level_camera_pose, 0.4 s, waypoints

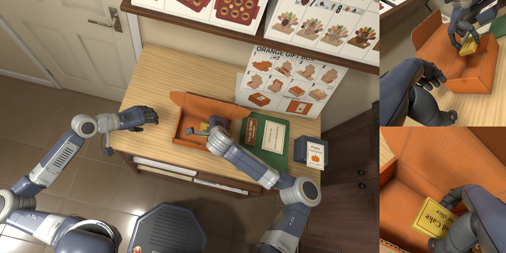R 167 859 307, 0 100 -1, 22 1 97, 55, tips 15 11 124, 24 81 125, 7 81 125, -10 43 56, -22 42 51. L -86 813 306, 39 91 17, -84 42 -35, 53, tips 15 -13 125, 21 -81 125, 4 -81 125, -13 -81 122, -28 -84 109. Base. Camera 1876, 9 93 35, 100 -9 0
R542715327500600499522501597055t500500500i500500500m500500500r500500500l500500500 L478703326539591517416542465053t500500500i500500500m500500500r500500500l500500500 B500500500

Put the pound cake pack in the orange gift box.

R533715330500600500521500598040t501513498i499493499m500494499l501499501 Lt500499500m500501499l500501500
